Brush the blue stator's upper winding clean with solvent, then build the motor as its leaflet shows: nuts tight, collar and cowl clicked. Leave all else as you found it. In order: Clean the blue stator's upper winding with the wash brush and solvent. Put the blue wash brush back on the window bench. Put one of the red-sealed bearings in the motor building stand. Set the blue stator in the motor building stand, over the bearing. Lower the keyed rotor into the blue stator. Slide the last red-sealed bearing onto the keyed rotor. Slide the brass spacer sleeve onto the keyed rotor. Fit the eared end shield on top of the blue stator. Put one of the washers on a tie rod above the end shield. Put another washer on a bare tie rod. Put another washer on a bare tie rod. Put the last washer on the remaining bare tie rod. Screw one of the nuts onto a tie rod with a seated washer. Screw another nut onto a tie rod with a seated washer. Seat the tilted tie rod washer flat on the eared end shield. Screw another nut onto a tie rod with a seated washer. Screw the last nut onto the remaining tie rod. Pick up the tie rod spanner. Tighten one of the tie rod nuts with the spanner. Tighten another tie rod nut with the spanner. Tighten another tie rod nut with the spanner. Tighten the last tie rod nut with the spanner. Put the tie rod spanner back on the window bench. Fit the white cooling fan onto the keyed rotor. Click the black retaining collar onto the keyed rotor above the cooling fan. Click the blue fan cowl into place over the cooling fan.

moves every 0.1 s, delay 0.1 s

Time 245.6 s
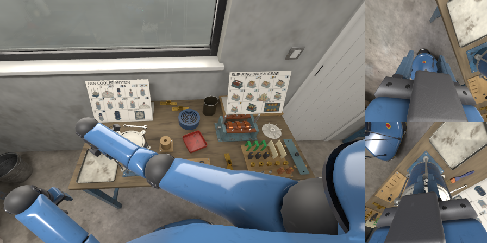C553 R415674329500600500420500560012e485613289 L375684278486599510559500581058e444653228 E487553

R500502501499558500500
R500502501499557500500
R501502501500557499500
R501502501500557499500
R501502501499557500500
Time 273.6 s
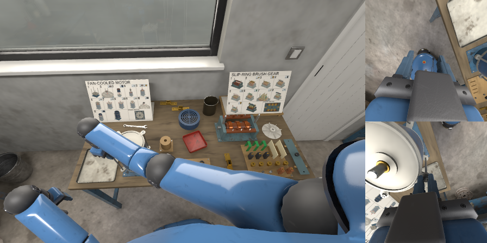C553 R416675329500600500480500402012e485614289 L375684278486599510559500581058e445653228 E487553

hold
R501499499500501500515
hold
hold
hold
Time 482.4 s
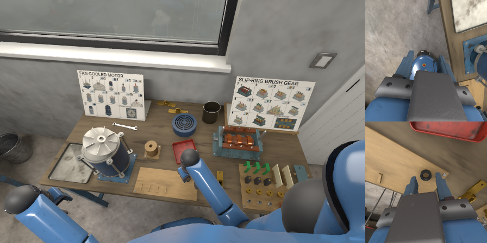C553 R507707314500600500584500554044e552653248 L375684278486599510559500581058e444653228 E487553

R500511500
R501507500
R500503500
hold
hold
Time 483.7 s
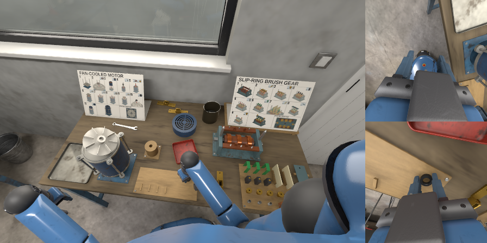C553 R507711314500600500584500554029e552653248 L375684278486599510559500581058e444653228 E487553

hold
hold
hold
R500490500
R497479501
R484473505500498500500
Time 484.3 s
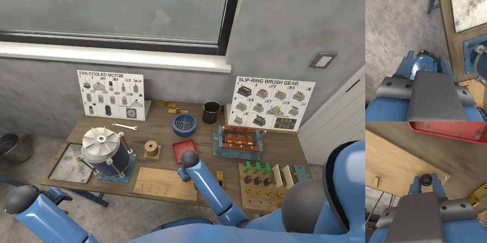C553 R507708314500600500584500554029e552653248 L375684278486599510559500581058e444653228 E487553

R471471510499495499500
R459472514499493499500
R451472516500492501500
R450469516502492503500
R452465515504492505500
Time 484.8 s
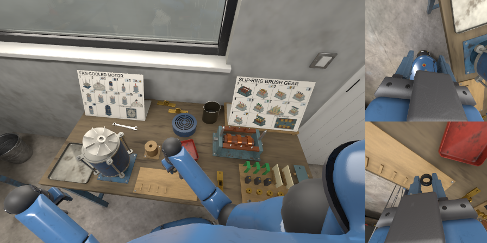C553 R487693321500600501578500563029e541652261 L375684278486599510559500581058e444653228 E487553

R455460513507492507500
R457456511508493508500
R459454510509493509500
R460452509509493510500
R459453507508494510500
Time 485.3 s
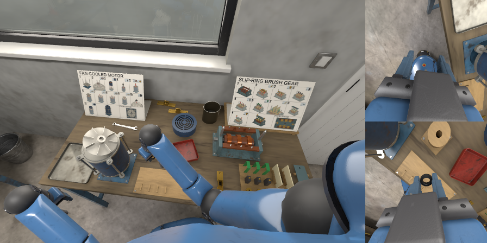C553 R463669328485598514568500574029e527648272 L375684278486599510559500581058e444653228 E487553

R457455506507494509500
R455458506505494506500
R453462506503494504500
R449467505501495502500
R447472504498495499500
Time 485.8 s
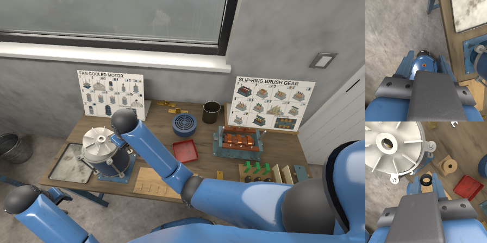C553 R438646331472594520559500581029e510639280 L375684278486598510559500581058e444653228 E487553

R449479503496496494500
R453486503494496491500
R462494502492497488500
R475501501492498486500
R487507499492499487500
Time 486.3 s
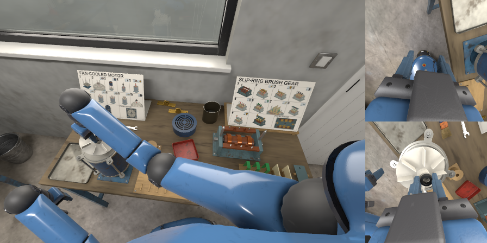C553 R413638333487599508553500585029e486614290 L375684278486599510559500581058e445653228 E487553

R496510499493500489500
R500507499496500494500
hold
hold
hold
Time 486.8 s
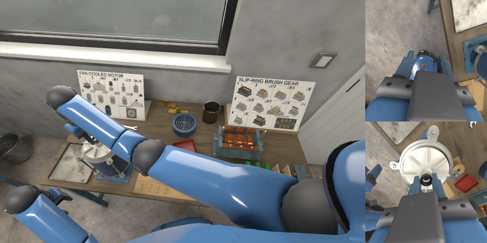C553 R411641332500600500553500585029e478600293 L375684278486599510559500581058e444653228 E487553

R501501500
R501503500
R501505500501500500500
R500505500
R500505500
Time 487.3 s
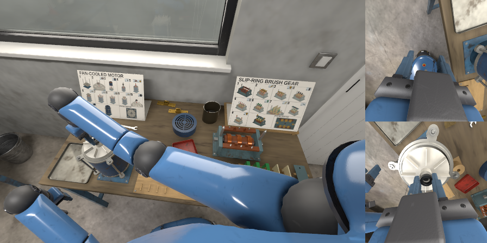C553 R411643332500600501553500585029e479601293 L375684278486599510559500581058e444653228 E487553

R500505500
R501507500
R501509500
R500507500
R501508500
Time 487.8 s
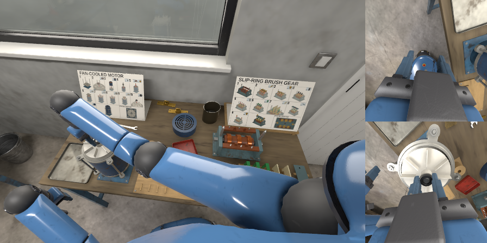C552 R411645332499600501553500585029e479602293 L375684278486599510559500581058e444653229 E487553

R501511500
R501513501
R501516501
R501517501
hold
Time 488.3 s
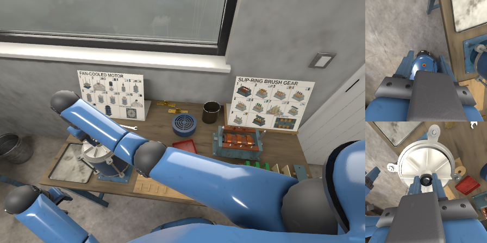C552 R410645333499600501553500585029e478602293 L375683278486598510559500581058e444653229 E487553

hold
hold
R502513500
R502509500
R501505501
R501502500499500498514
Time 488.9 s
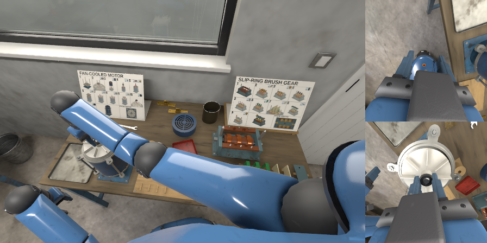C552 R410645333499600501553500585029e479603293 L375683278486598510559500581058e444653229 E487553

R501501500
hold
hold
R501501500
hold
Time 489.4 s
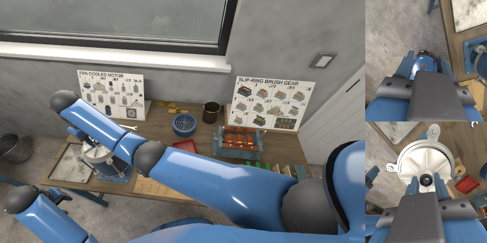C553 R411646332500600501552499585043e479602293 L375683278486599510559500581058e444653228 E487553

hold
hold
R500491500501500501500
R502482502501499503500
R508482511503494505500
R516487522505488505500
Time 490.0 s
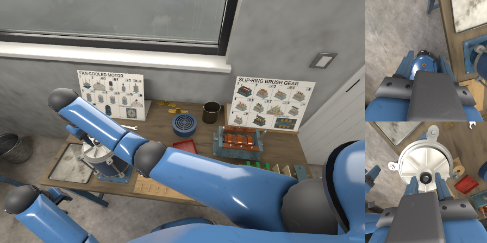C553 R411642333498600502552500585043e479602293 L375684278486599510559500581058e444653228 E487553

R526495532506481504500
R534503540505476501500
R539508542504475499500
R541510540504475498500
R543513536504476496500
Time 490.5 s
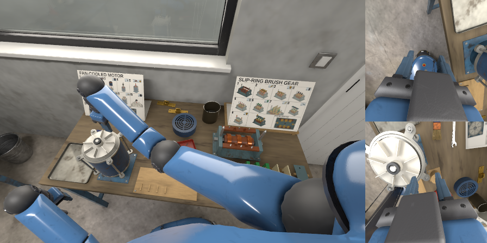C553 R426640350491599508518494598043e490611299 L375683278486599510559500581058e444653228 E487553

R544513534503477496500
R546513532502478496500
R548514529502479496500
R550513527503480497500
R551512526503480497500
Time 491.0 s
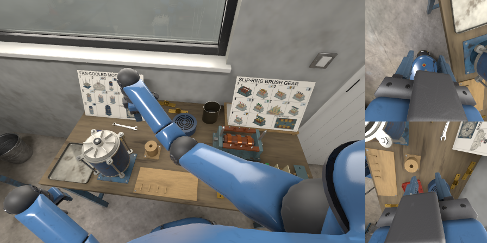C553 R451647369494599509474489596043e503618306 L375684278486599510559500581058e444653228 E487553

R551511525503480497500
R552509524503479497500
R552508522503479497500
R552506521502480497500
R551506520500481496500
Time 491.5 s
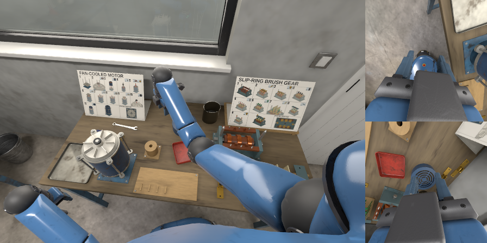C553 R480653382494599512439487578043e518624310 L375684278486599510559500581058e444653228 E487553

R546504518498482496500
R536503513497486497500
R524502508497491497500
R512501503
R503500500500499499500
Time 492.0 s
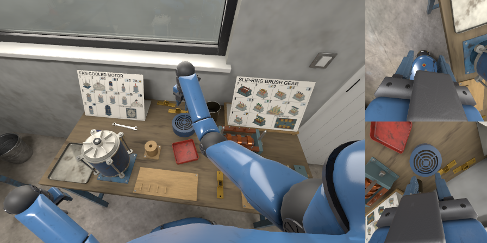C553 R502656390497600507419494558043e528623315 L375683278486599510559500581058e444653228 E487553

hold
hold
B500499501
B499493507
B498481519
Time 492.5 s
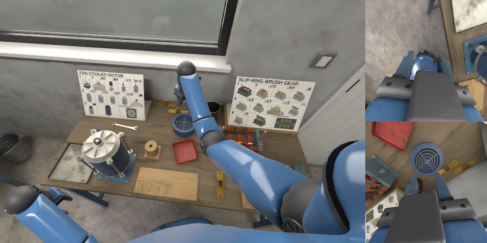C553 R503656391498600507418494557043e528623315 L375684278486599510559500581058e444653228 E487553

B496469533
B496459543
B496453548
B496452550
B495455548
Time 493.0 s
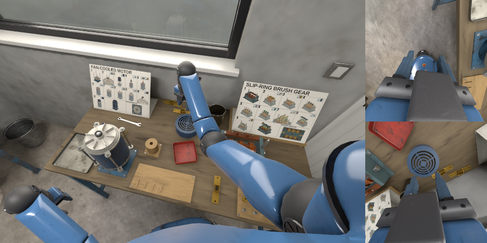C552 R503655391498600507418494557043e528623316 L375684278486599510559500581058e444653229 E487553

B496462541
B498472530
B499485517
hold
R497499500
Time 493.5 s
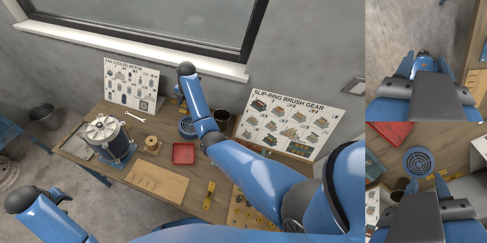C553 R502656391498600507418494557043e527623315 L374683278485598510559501581058e443653228 E487553

hold
hold
hold
hold
hold
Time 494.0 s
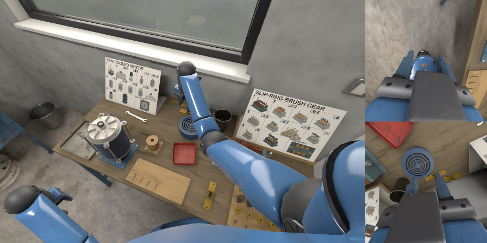C553 R503655391498600507418494557043e528623315 L375684278486599510559500581058e445653228 E487553

hold
hold
hold
R500503500e500503500 L500503500e500503500
R501509500e500509500 L501509500e500509500
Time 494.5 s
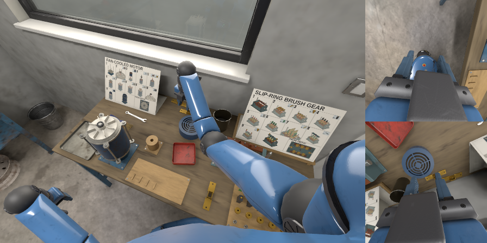C553 R503656391498600507418494557043e528623315 L375684278486599510559500581058e445653228 E487553

R501516500e500516500 L501515500e500516500
R500521500e500520500 L500521500e500520500
R500525500e500522499 L499525500e501521499
R500524500e500522499 L500525500e501520499
R500521499e500521499 L500521500e501520500
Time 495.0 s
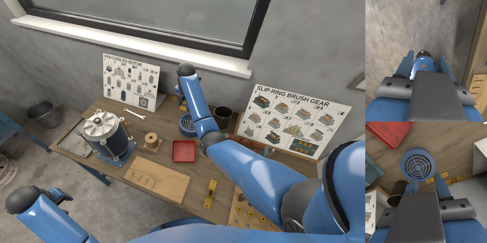C553 R503657391498600507418494557043e528624315 L375685278486599510559500581058e445653228 E487553

R500520499e500520500 L500519499e500520500
R500520500e500520500 L500519499e500520500
R500520500e500520500 L500520500e500520500
R500518500e500519500 L500518500e500520500
R500519500e500520500 L500519500e500520500
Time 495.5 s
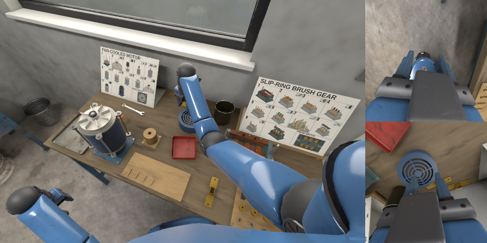C553 R503657391498600507418494557043e528624315 L375686278486599510559500581058e445653228 E487553

R500519500e500520500 L500519500e500520500
R500519500e500520500 L501519500e500520500
R500518500e500520500 L500519500e500520500
R500519499e500520500 L500519500e500520500
R500517500e500519500 L500517500e499520501
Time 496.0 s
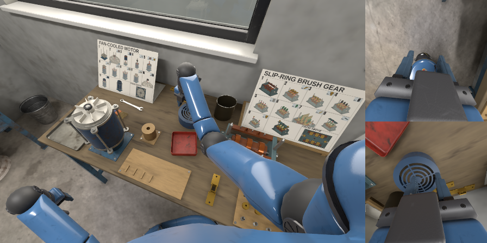C553 R503657391498600507418494557043e528624315 L375685278486599510559500581058e445653228 E487553

R500512500e500517501 L500511500e498518501
L500505500e499510501
hold
hold
hold
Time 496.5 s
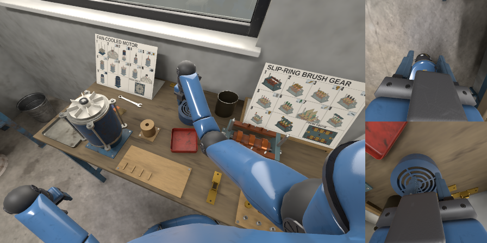C553 R503655391498600507418494557043e528623315 L375683278486598510559500581058e444653228 E487553

hold
R509501506500502500500 L507497507500503501500
R519502513500504500500 L514493516500507501500
R531502521498506500500 L523488526499512502500
R541503526496507500500 L531485534499517503500
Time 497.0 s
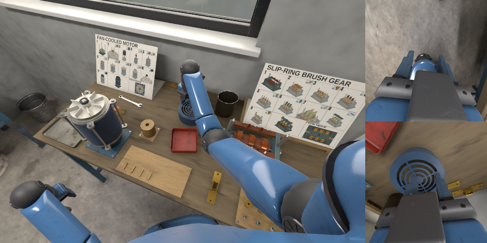C553 R508656395498600506420495560043e530622317 L379681283485598511564501576058e445653228 E487553

R546502529497509499500 L536484538500521504500
R546501528498510499500 L539484540501524504497
R538501521499508499500 L541484539502525504500
R527502514499506499500 L542484538502525503500
R514506508499504500500 L544485536502524503500
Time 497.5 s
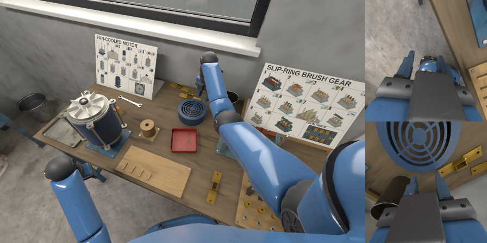C553 R531657408500600501431499572043e540610328 L400673304483597518590508543055e443653230 E487553

R505509503 L547487534503523502496
R501508500 L550489531503521501500
R500503500500500499500 L552490529503518500500
R500500500 L553492526503516499500
L554492525503514498496
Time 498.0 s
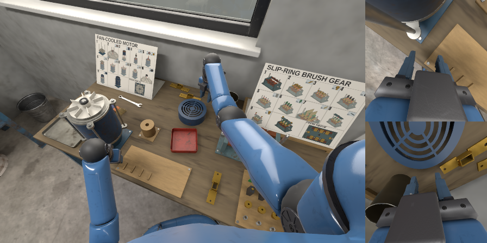C553 R533660410500600500433500574043e541607330 L427666321488595528599511507051e443652237 E487553

L555493524502513498500
L555494525502512498500
L554495526501512498500
L552495528500512498496
L550494531499513499500
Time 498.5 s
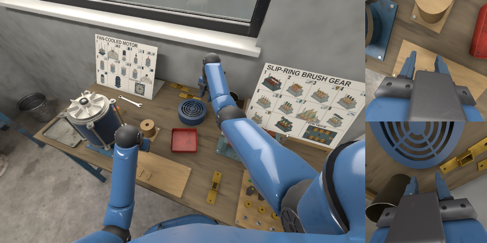C553 R533660410500600500433500574043e541607330 L457663335497595532598508483043e447651248 E487553

L548494534498515500500
L544494538498516500500
L541493542497517501500
L538493544496519503500
L534493545496520503500
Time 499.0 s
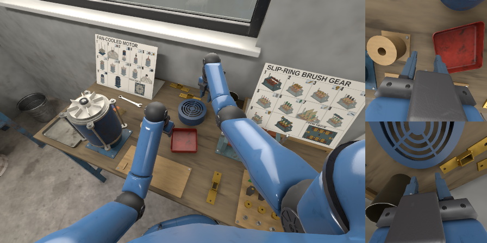C553 R533660410500600500433500574043e541607330 L482660355504596527589509455043e457642269 E487553

L530493542494519503500
L525494539491517504500
L517496530489514504500
L511499520488510504500
L505504510490505503500
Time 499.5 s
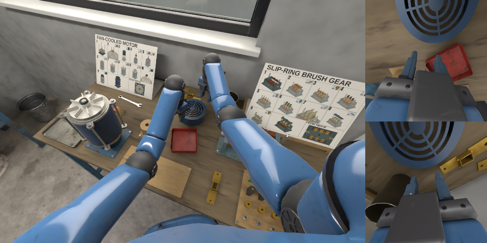C553 R533660410500600500433500574043e541607330 L495658374503600509570504429043e467620294 E487553

L501507503494502502500
L499505500
L499501500499500500500
hold
hold
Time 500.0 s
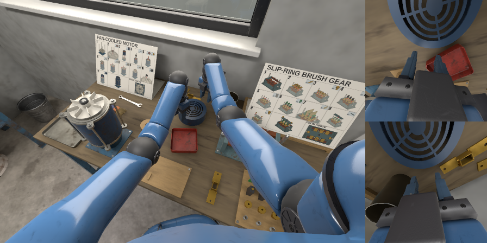C553 R533660410500600500433500574043e541607330 L496660376500600499567500426043e470610301 E487553

hold
hold
R498503501 L498504500501500500500
R496507502500500501500 L497509500
R497513501 L498515500
R498519499 L500519501
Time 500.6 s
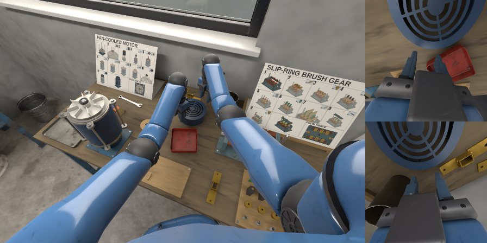C553 R532662410500600500433500574043e541606331 L495662376500600500567500426043e469611301 E487553

R498521498 L501520502
R498518498 L502517502
R497512497 L503512503
R496507496 L504507503
R495503496 L505503503
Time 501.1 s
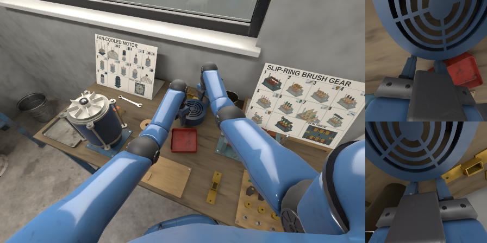C553 R531672409499600500433500574043e541607330 L496672377500600500567500426043e470609302 E487553

R495501496 L505500504
R496500495 L505500504
R494500495 L506499504
R493498495 L506497505501500500500
R493496495 L506494505
